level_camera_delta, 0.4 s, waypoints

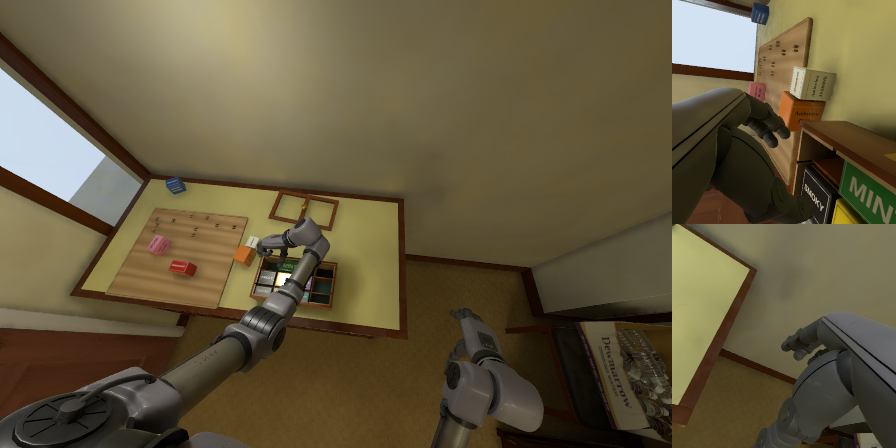R 318 680 23, 0 100 0, 34 0 94, 96, tips 15 -12 123, 26 105 124, 5 106 125, -16 106 122, -40 102 103. L -243 810 286, -35 77 -54, 84 0 -54, 66, tips 15 -6 125, 24 -87 125, 5 -87 125, -11 -40 66, -27 -38 59. Base. Camera 1783, 0 88 47, 100 0 0

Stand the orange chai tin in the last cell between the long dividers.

R500500499500500500500t500500500 L500500499500500500501t500501500i500500500m500500500r500500500l500500500 B584546604
